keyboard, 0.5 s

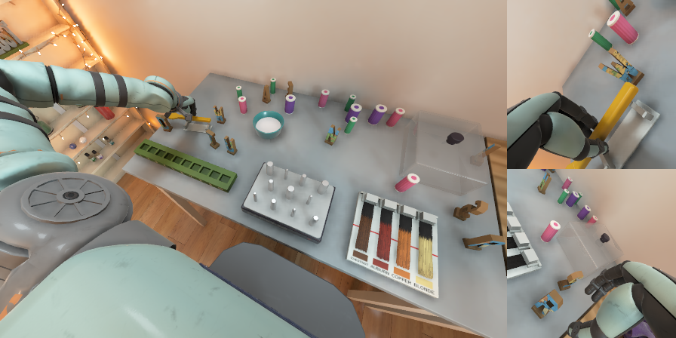R 531 401 58, 0 100 0, 10 0 99, 39, tips 13 14 104, 18 65 105, 4 65 105. L -261 485 519, -18 98 5, -28 0 -96, 11, tips 12 -29 106, 18 -53 107, 3 -52 108. Base. Head 28 52. Camera 1344, -5 86 51, 100 6 0

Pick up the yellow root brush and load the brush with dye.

L> d47 r86 s13 k4 e6 l5 x11
